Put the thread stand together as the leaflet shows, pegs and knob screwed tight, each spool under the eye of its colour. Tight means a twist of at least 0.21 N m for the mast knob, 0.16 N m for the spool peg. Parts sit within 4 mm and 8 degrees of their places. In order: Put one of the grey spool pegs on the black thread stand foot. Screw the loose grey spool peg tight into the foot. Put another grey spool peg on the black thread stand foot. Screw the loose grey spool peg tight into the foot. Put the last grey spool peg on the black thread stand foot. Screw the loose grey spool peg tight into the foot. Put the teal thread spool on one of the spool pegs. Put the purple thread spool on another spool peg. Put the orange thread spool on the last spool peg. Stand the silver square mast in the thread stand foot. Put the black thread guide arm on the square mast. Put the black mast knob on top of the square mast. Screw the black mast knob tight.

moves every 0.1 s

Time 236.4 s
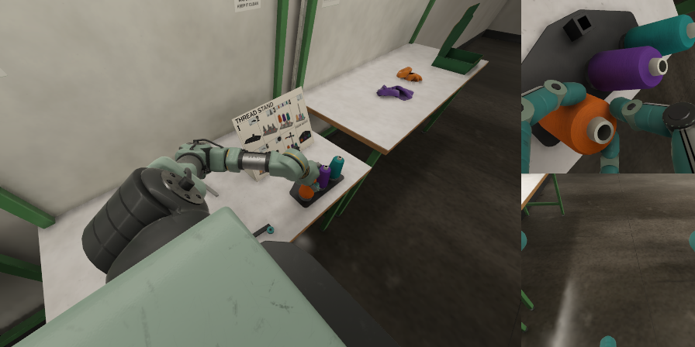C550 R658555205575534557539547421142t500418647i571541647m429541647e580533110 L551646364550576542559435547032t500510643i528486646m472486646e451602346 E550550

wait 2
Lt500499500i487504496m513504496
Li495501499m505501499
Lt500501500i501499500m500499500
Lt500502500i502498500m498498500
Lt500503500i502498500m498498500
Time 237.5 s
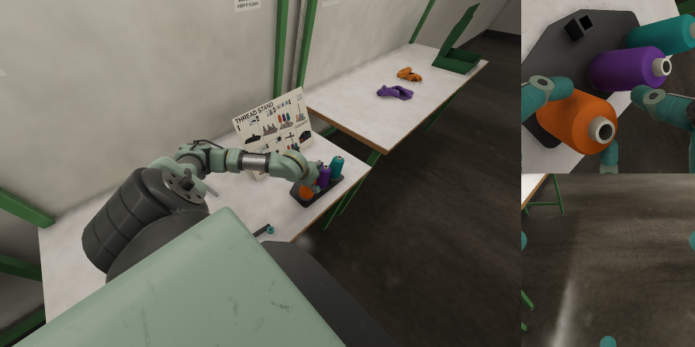C550 R658555205574534557539547421142t500418647i571541647m429541647e580533110 L551647364550576542559435547064t500534646i538479647m462479646e451602346 E550550

Lt500509501i499499500m500499501
Li496501500m504501501
hold
Lt500501500
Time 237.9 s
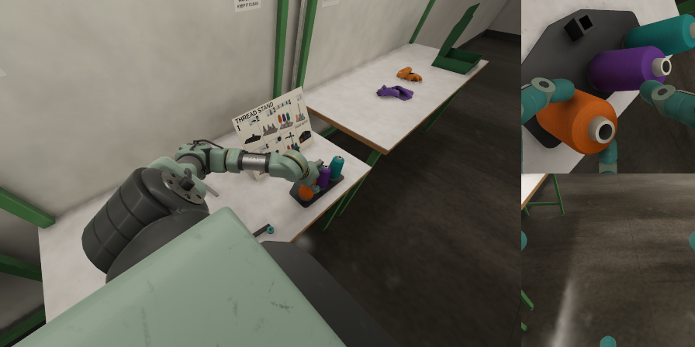C550 R658555205575534557539547421142t500418647i571541647m429541647e580533110 L551647364550576542559435547064t500539646i535480646m465479647e451602346 E550550

Lm501501500
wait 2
L499498499
L499494499
L499488499
L499477500
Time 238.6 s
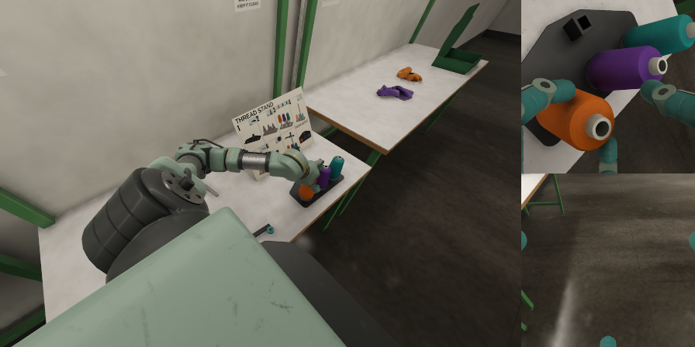C550 R658555205575534557539547421142t500418647i571541647m429541647e580533110 L551645364550576542559435547064t500540646i534480646m465480647e451602346 E550550

L496468500499499500500
L483463498496494501500
L466466495492488502500
L447478492489482503500
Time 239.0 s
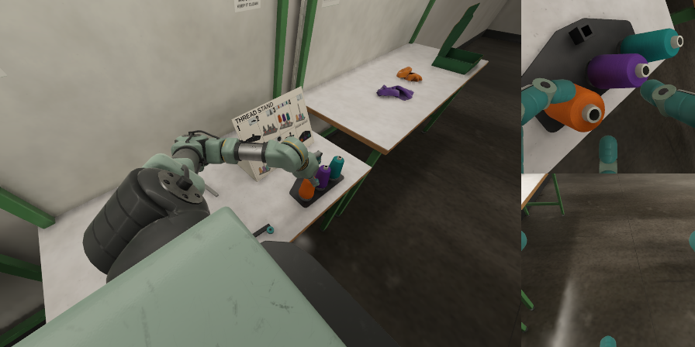C550 R658555205574534557539547421142t500418647i571541647m429541647e580533110 L545635363546578542556437554064t500540646i534480646m465480647e450597349 E550550

L435490490486478503500
L428500489485476504500
L425505489484474504500
L425508491484473504500
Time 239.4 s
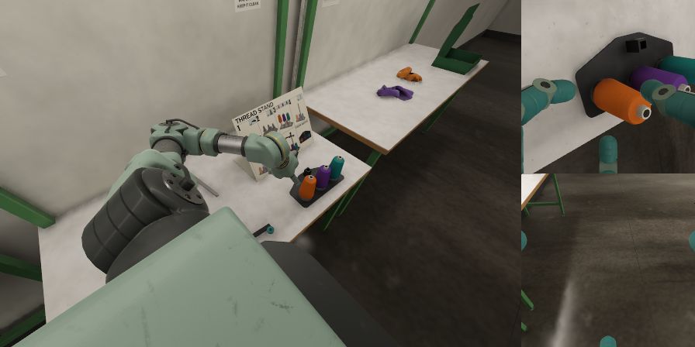C550 R658555205575534557539547421142t500418647i571541647m429541647e580533110 L524635360533586539542449575064t500540646i534480646m465480647e437587350 E550550

L425509492483473504500
L425511495483474505500
L425512497483474505500
L425514501483474505500
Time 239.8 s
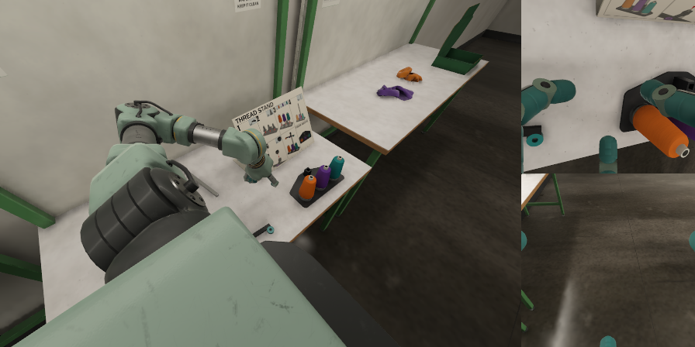C550 R658555205575534557539547421142t500418647i571541647m429541647e580533110 L500639359519593531520466592064t500540646i534480646m465480647e422572348 E550550

L425515505484473504500
L426516510483473504500
L427516515484473504500
L429516520484474504500
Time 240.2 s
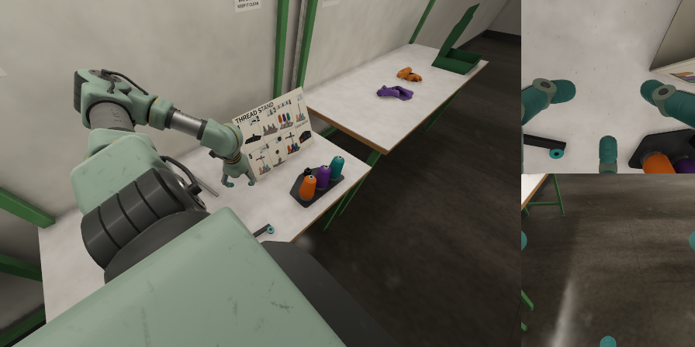C550 R658555205575534557539547421142t500418647i571541647m429541647e581533110 L478645361507598517494483598064t500540646i534480646m465480647e414553346 E550550

L430515525485475504500
L431516529486477503500
L432517532488481503500
L433518534492486502500
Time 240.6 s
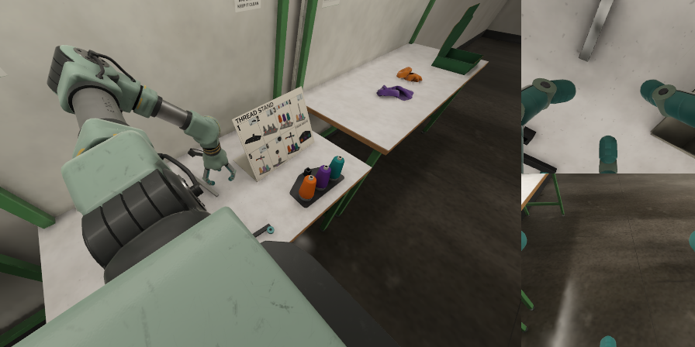C550 R658555205574534557539547421142t500418647i571541647m429541647e581533110 L457650370501600503471497596064t500540646i534480646m465480647e412542344 E550550

L434520536495491501500
L435521537
L436522537
L438522537
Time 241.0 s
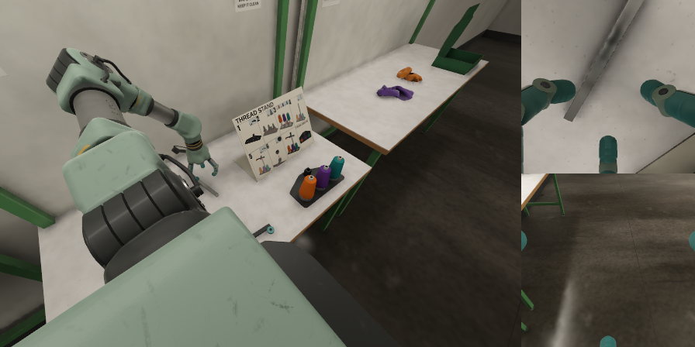C550 R658555205574534557539547421142t500418647i571541647m429541647e581533110 L437657381501600499465501594064t500540646i534480646m465480647e412544343 E550550

L440521536
L448518531
L458514525
L469510518
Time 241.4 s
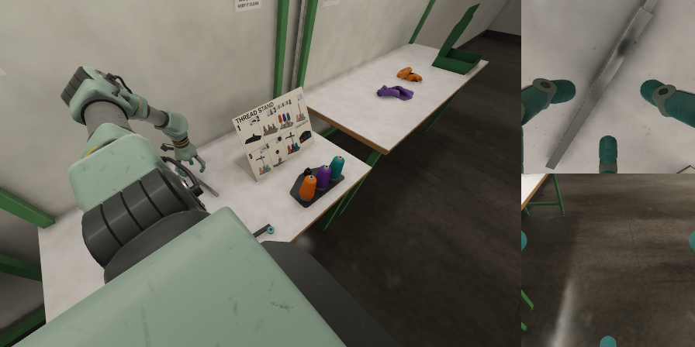C550 R658555205575534557539547421142t500418647i571541647m429541647e581533109 L421663391501600500465501594064t500540646i534480646m465480647e412552344 E550550

L478507513
L486504507
hold
hold
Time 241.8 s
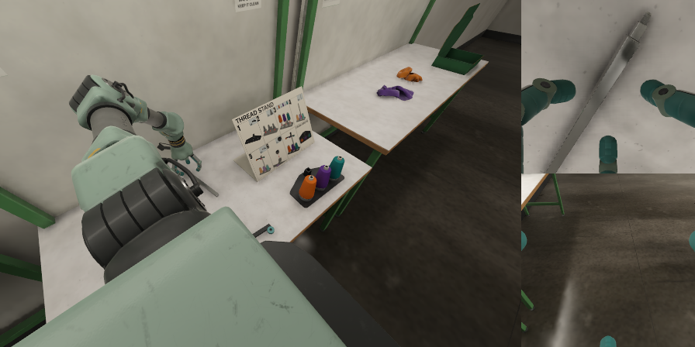C550 R658555205575534557539547421142t500418647i571541647m429541647e581533109 L417665394501600500465500594064t500540646i534480646m465480647e413556344 E550550

hold
L499498499
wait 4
L500498499
hold
hold
L500501499t500492500i493504500m508504500
L500504499500499500500t500488500i490506500m511506500
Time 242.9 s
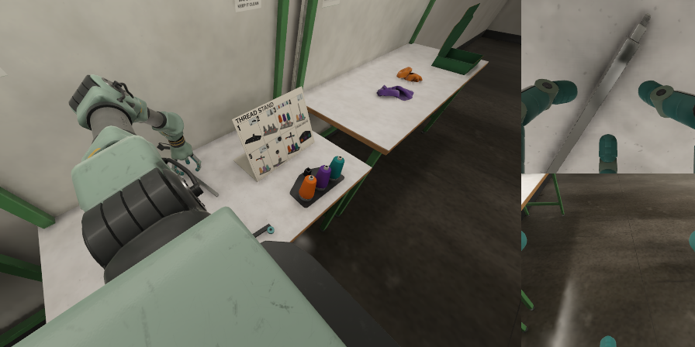C550 R658555205575534557539547421142t500418647i571541647m429541647e581533110 L417665394500600500465500594056t500535647i531482647m469482647e413556344 E550550

L500507498t500497500i499501500m502501500
L499508498t500495499i494504498m507504498
L499509498t500497500i497502500m504502500
L499509499t500497499i496502499m504503499
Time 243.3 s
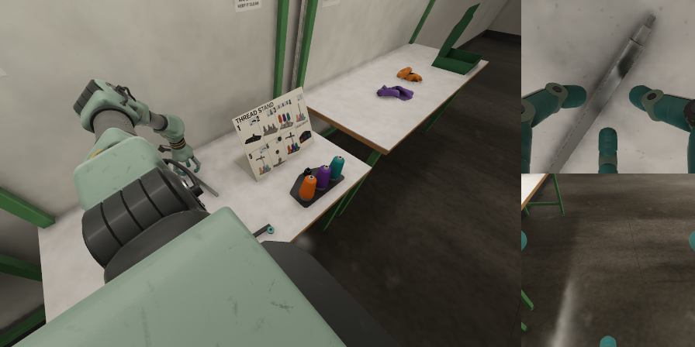C550 R658555205575534557539547421142t500418647i571541647m429541647e581533110 L417668394500600500464500593041t500529646i525485646m476486646e413558344 E550550

L500508499t500493498i491505497m509506497
L500508499t500499500i499500500m501501500
L500508499t500496499i495503499m506503498
L500508499t500503502i504498502m497498502
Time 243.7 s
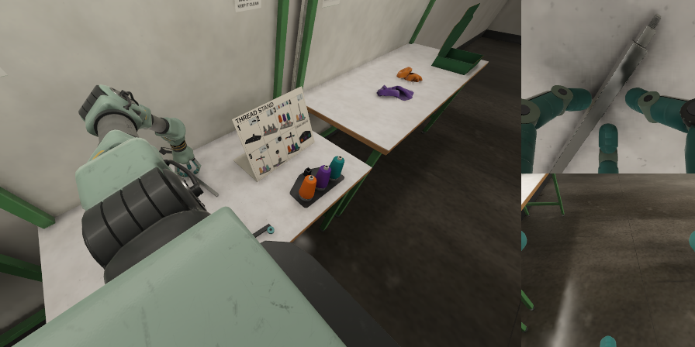C550 R658555205575534557539547421142t500418647i571541647m429541647e581533110 L417671394500600500464500593031t500525645i521488645m481489645e414561344 E550550

L499508499t500502502i503499502m496498502
L499507499t500502501
L500505499
Lm499499500
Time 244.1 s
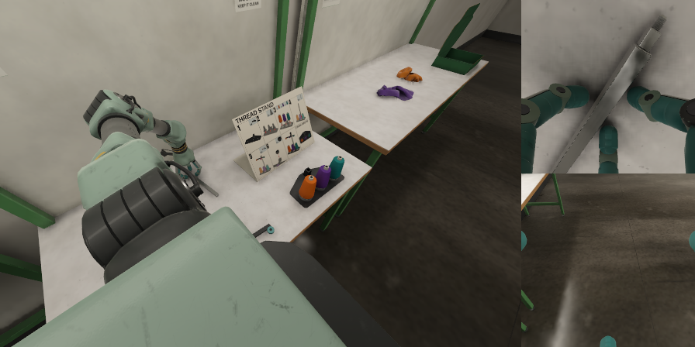C550 R658555205575534557539547421142t500418647i571541647m429541647e581533110 L417674394500600500464500593039t500527647i524486647m476487647e414564344 E550550

L500500499
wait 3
Li499500500
Li499499500
L500500499
hold
hold
Lt500496500i496502500m504502500
Lt500495500
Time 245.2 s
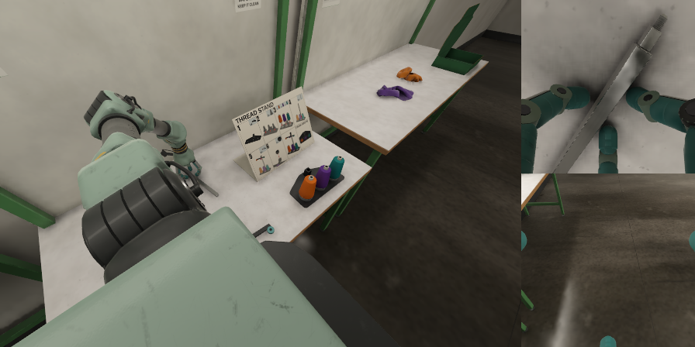C550 R658555205575534557539547421142t500418647i571541647m429541647e581533110 L417674394500600500464500593035t500525646i522487647m477487647e414564345 E550550

Li496503500m505503500
Lt500495500i496503500m505503500
Lt500495500i496503500m504503500
Lt500495500i496502500m504503500
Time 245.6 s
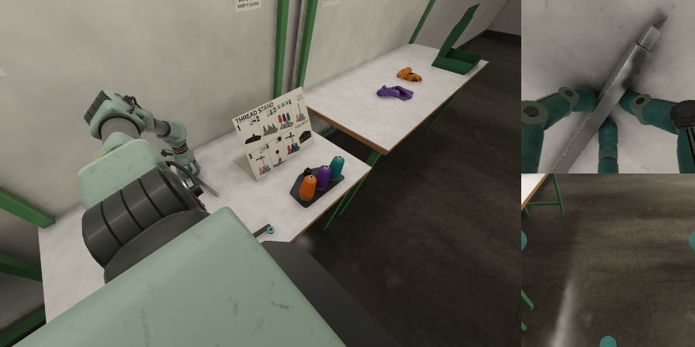C550 R658555205575534557539547421142t500418647i571541647m429541647e581533110 L417674394500600500464500593023t500519646i518490647m483490647e414564345 E550550

Lt500495500i496502500m505503500
Lt500495500i499500500
Lt500495500m505502500
Lt500494500m501500500
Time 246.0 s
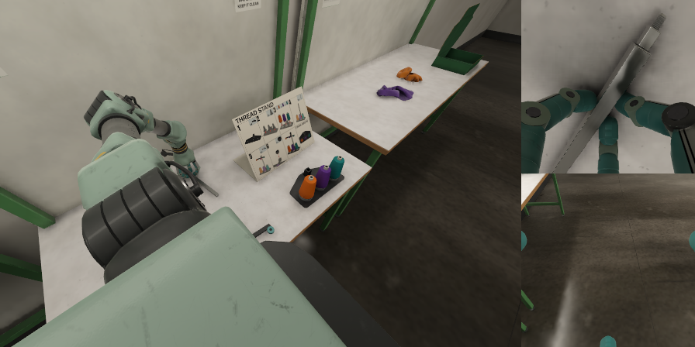C550 R658555206575534557539547421142t500418647i571541647m429541647e581533110 L417674394500600500464500593017t500514647i517490647m487493647e414564345 E550550

Lt500494500
Lt500494499
Lt500493499
Lt500496499m501501499
